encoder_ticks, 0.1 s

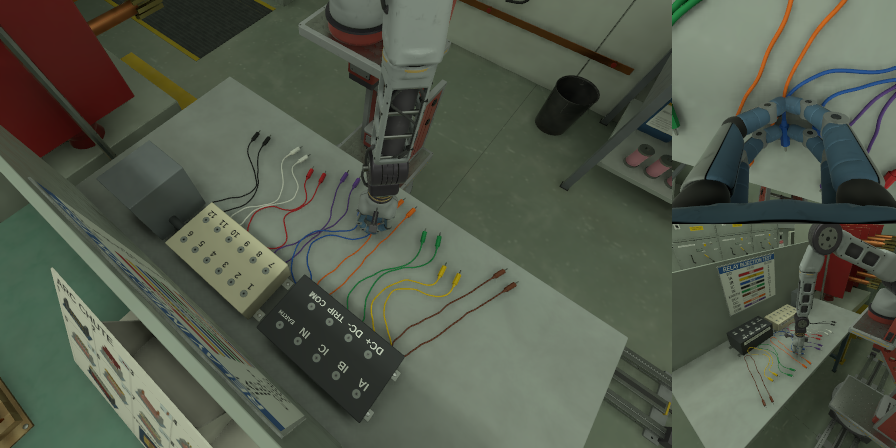R joints -45 62 116 0 1 108, 471 320 13, 2 1 -100, 46 -89 -1, 0, tips 18 -3 146, 18 7 146, -18 11 144, -18 -10 144. Torso joints 591. Base. Camera 862 500 830, -36 -28 -89, -64 77 1
1536,2750,3367,2044,2062,3275,0,18,-3,146,18,7,146,-18,11,144,-18,-10,144,591,0,0,2048

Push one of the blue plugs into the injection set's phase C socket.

1536,2751,3363,2047,2075,3273,0,18,31,121,18,-39,108,-18,-30,113,-18,31,113,591,0,0,2048
